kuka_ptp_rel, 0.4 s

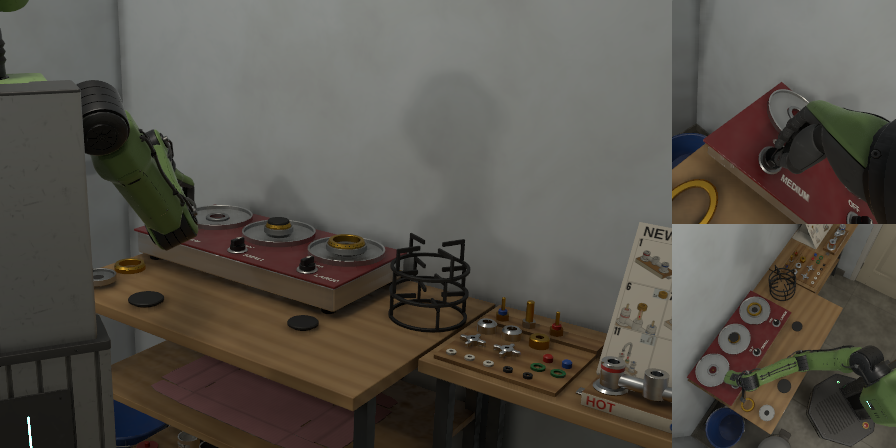R joints 27 28 88 -89 45, 574 -419 922, 2 -1 -100, 62 -78 2, 5, tips 15 38 123, 24 58 126, 6 58 125, -10 40 66. Torso joints 726. Base. Camera -1465 71 1559, 87 -39 -30, -41 -91 2

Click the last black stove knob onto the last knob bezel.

PTP_REL {A1 1.04, A2 0.25, A3 3.40, A4 -4.08, A5 -0.45}
GRIP(12.2)
SET_thumb({thumb_x -0.2, thumb_y -1.5, thumb_z 0.6})
SET_middle({middle_x -0.2, middle_y 1.4, middle_z 0.2})
